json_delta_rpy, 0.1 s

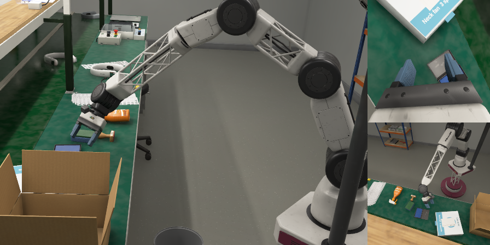R 864 520 112, -5 68 -73, 86 40 31, 66. Camera -471 1486 890, 60 -70 -39, -74 -67 6

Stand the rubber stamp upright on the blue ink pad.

{"arm": {"position": {"x": 9.1, "y": -14.9, "z": -1.4}, "rotation": {"roll": -3.8, "pitch": 3.9, "yaw": -3.1}}}
